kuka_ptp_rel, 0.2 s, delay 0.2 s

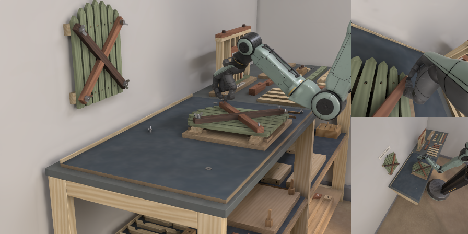R joints 5 13 116 -16 -94 21, 610 -88 84, 0 0 -100, 84 -54 0, 4, tips 22 39 129, 24 70 131, 8 54 78, -14 51 69. Torso joints 646. Base. Camera -33 1626 580, 43 -86 -29, -90 -44 -2

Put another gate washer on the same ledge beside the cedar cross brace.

PTP_REL {A1 0.00, A2 -0.07, A3 -0.13, A4 0.00, A5 0.19, A6 0.05}
GRIP(0.0)
